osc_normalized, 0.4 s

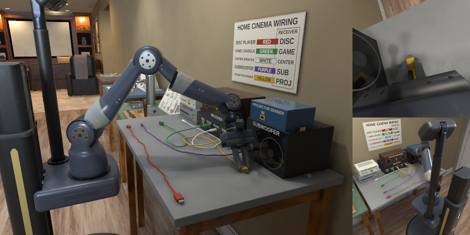R 556 -326 18, -4 -50 -87, -100 8 0, 20. Base. Camera 31 -1000 420, 36 89 -26, 93 -38 -1

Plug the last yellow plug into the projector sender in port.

[-0.018, 0.047, 0.194, -0.003, 0.000, 0.183, 1.00, 0.000, 0.000, 0.000]
